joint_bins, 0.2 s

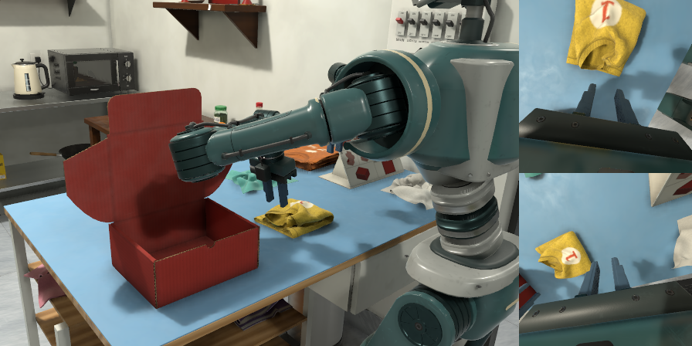R joints 78 38 -79 102 -98 95 -112, 454 -144 183, 0 1 -100, -8 -100 -1, 23. L joints 64 47 -79 116 73 -76 -15, 395 125 109, 4 -24 -97, -99 -15 -1, 35. Torso joints 440. Base. Camera -428 869 570, 72 -60 -33, -63 -78 3

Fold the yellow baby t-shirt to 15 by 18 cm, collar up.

125 126 132 124 134 126 144 146 128 128 128 128 128 128 128 81 128 128 128 128
